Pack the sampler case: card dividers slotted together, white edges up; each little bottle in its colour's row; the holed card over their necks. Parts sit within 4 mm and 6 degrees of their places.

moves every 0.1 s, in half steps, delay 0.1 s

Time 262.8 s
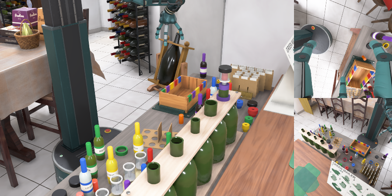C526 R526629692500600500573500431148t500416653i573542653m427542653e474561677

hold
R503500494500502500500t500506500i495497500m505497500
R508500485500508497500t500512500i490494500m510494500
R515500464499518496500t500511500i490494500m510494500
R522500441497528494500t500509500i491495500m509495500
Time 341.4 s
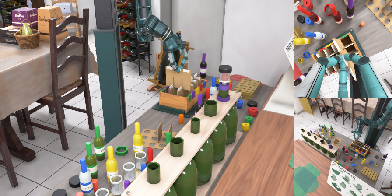C526 R533638599523596486403523501000t500494651i509505651m495503651e495612668

R500556500
R500558502
R498556502
R500548502
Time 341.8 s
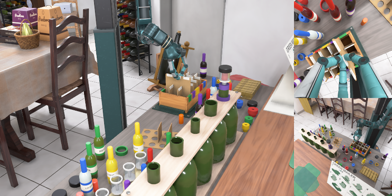C526 R533648599523596486403523501000t500494651i509505651m495503651e494612670

R498538500
R498526502
hold
hold
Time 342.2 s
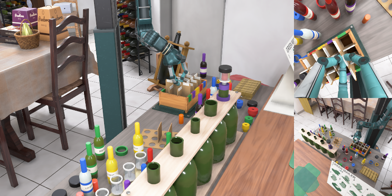C526 R533654599523596486403523501000t500494651i509505652m495503651e494613672

hold
R500500500500500500500
hold
hold
hold
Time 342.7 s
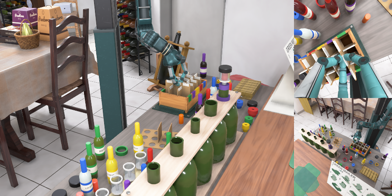C526 R533655599522596486403523501000t500494651i509505652m494503651e494613672

hold
Rt500518488i474485481m523487481
Rt500507496i487493493m510494493
Rt500495500i499500499m497502500
Rt500493501i502501500m494504501
Rt500493501i501501500m493504501
Rt500493502i502501501m493504502
R500492500i503502500m495503501
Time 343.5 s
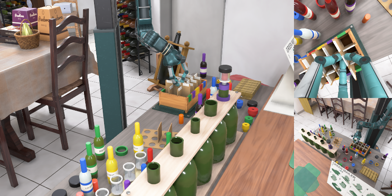C526 R533655599522596486403523501008t500487652i511506652m490506652e494613672

R502480500502500500500t500499500i502501500m498501500
R502472500m501500500
R500472500t500503499i499499500
R498480500504500506500t500505500i496498500m504498500
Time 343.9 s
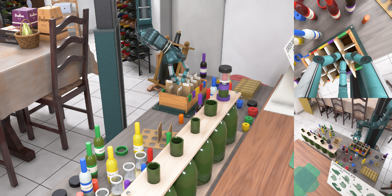C526 R533651599522597487403523501015t500484653i513508652m486508652e494613671

R498492498509500516500t500505500m505497500
R500500498513500522500t500505500i496498500
R502504498513500522500t500505500i496498500m505497500
R500502498513500522500t500505500i496498500m505497500
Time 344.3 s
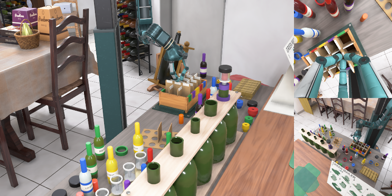C526 R532649599512599493401512502004t500490652i509505652m491505653e496611665

R498504498513500522500t500505500i496497500m505497500
R500506498508500514500t500503499i497498498m504498498
R500512500t500505497i494496496m506496496
R498518502t500506497i493496496m507496496
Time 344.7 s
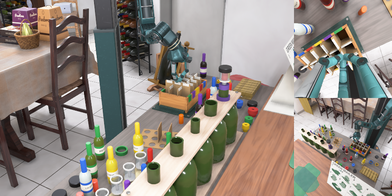C526 R532650599500600500400500503000t500492653i507504653m493504653e499610661

R500522500t500513493i485491491m515491491
R500524500t500522487i474485481m525485481
R500524500t500528481i467481471m532482472
R500524500
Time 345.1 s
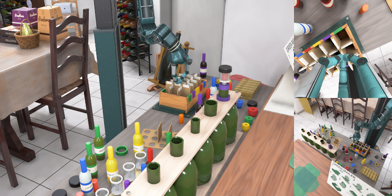C526 R532652599500600500400500503000t500493653i506503652m494503652e499610661

R500524500i469482472
R498520500
hold
hold
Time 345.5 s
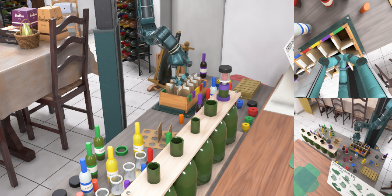C526 R532654599500600500400500502000t500494653i506503652m495503651e498610662

R500512500m531482473
R500500500e500486504
R500484500e498470504
R500470498500500500500e500460502
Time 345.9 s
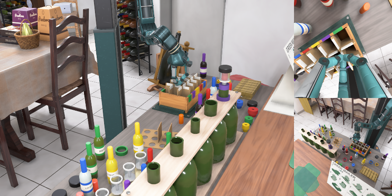C526 R532654599500600500400500503000t500494653i506503652m495503652e498610662

R498466500e500466500
Re500480500
R500492502
hold
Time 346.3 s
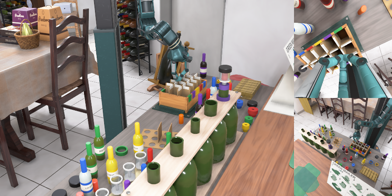C526 R532649599500600500400500503000t500494653i506503652m495503652e498603662

hold
Rt500525483i470483474m530483474
Rt500519487i477487482m523487482
R500488500t500512492i485491489m515491489
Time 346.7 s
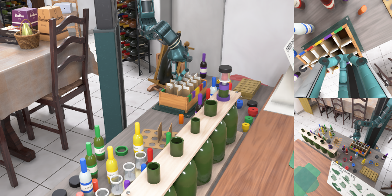C526 R532649599500600500400500503000t500494653i506503652m495503652e498603662

R500472500t500507495i491495494m509495494
R502454502500498500500t500503497i495497496m505497496
R504444508500496500500t500492499i506503499m494503499
R511446522500494500500t500483500i514508500m485509501
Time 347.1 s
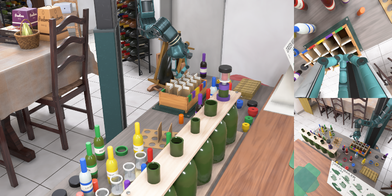C526 R532642599500600500400500502000t500492652i507504652m494504652e499603661

R517456537500492500500t500483500i515509501m484509501
R530472561502490500500t500489501
R541488581502488500500i505503501m495503501
R547498594500486500500t500500501m499501500
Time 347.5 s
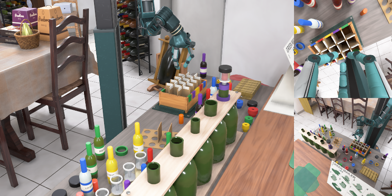C526 R535634606500600500400500497031t500475652i520512652m479512652e499603663

R549502598500486500500t500501500m501500500
R549502600500486500500i499500500
R549502600502488500500
R549504600502488500500t500501500
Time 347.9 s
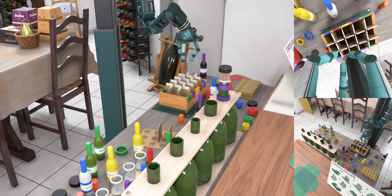C526 R545634626500600499401499487033t500475652i522512653m478512653e498606675

R549504598502486498500i499499500m501499500
R549502598500486498500t500501500
R549502598500486498500
R549502600502486500500
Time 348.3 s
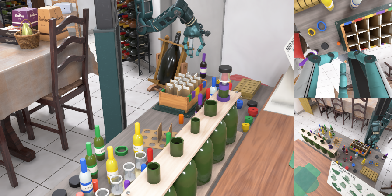C526 R556635646500600499403499478031t500476652i521512653m479512652e495606683

R549502600502486500500
R549502598502486498500
R549504598502486498500
R547504594502488498500
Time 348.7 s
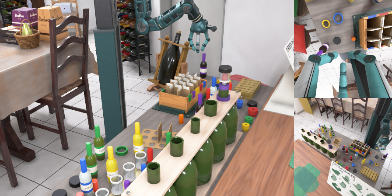C526 R566635667499600499405499468030t500477652i520512653m480512652e494606684

R545504591502488500500
R536516571502490500500
R526528551500492500500
R513536528500494498500
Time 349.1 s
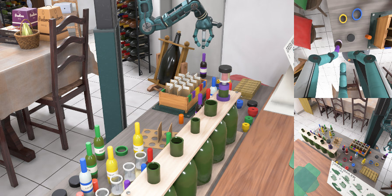C526 R575638686499600500408499460030t500477652i520512653m480512652e499606684

R506532512502494498500
R500522502
hold
hold
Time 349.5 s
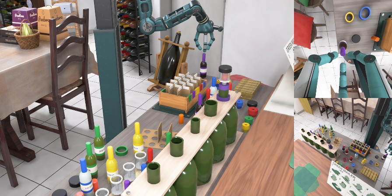C526 R577643689500600500410500457030t500477652i520512653m480512652e498606685

hold
R500512500
R500526502
R500534502
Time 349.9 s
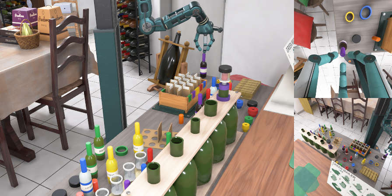C526 R576646689500600500410500457030t500477652i520512653m480512652e497606685

R500532502
R500526500
R500520500t500502500i497498500m502499500
R500512500t500505500i495497500m504498500
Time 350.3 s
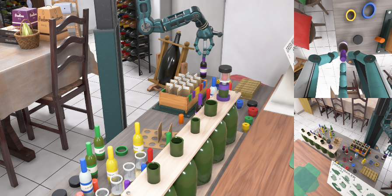C526 R577651689500600500410500457030t500477652i520512653m480512652e496606685

R500506500m504498500
R500502500t500505500i495497500m504497500
R500502500t500505500i495497500m504497500
R500504500t500505500i495497500m504497500
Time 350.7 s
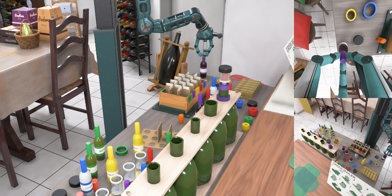C526 R576652689500600500410500457019t500483652i515509653m484509653e496606685

Rt500505500i499499499m505497500
Rt500504499i494496497m505497498
Rt500512493i482490489m516491490
Rt500520488i473484481m525486482
Rt500520488i473484481m525486482
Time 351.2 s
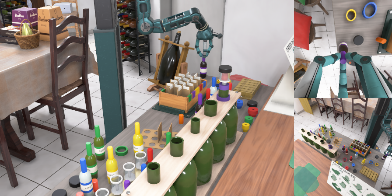C526 R577653689500600500410500457013t500485653i513507653m487507653e496606685

R500498500t500515491i479488486m519489487
R500486500
R500470498500502500500t500515492
R500444498500508500500t500516491i478487485m521488486
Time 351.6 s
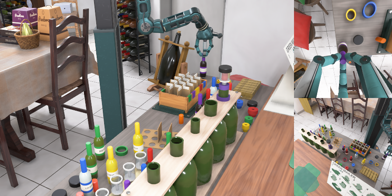C526 R576651689500600500410500457012t500486652i512507652m487507652e496606685

R498424494500514500500t500515492i479488486m519489487
R493406480500518500500t500518491i477486484m522487485
R487404460500520500500t500520489i474485481m525486482
R480414437498522500500t500522487i472483479m527485480
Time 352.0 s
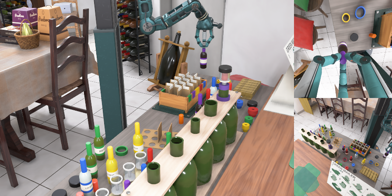C526 R575635686500600500406501466012t500486652i512507652m488507652e498606684

R471432419498522502500
R467454403500522502500
R462472395500522502500
R462482389498522500500
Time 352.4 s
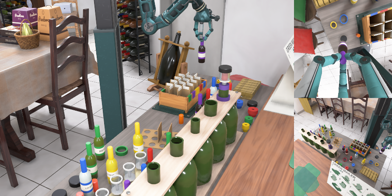C526 R570623669500600501402500481011t500486652i512507652m488507652e502606682

R460486389498522500500
R460488391500522502500
R462488391500524502500
R462488391498522502500
